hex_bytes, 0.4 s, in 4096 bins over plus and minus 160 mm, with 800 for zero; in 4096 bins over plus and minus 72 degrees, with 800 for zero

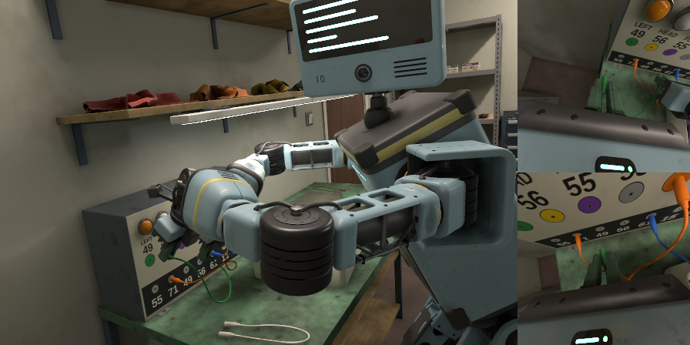R -200 423 978, -47 82 31, 56 1 83, 10. L -244 329 785, -51 79 34, 56 0 83, 11. Base. Camera 560, -2 20 98, 99 10 0

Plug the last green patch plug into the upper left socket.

7CC806A5D800800800FFF800800800800800800FFF800800800
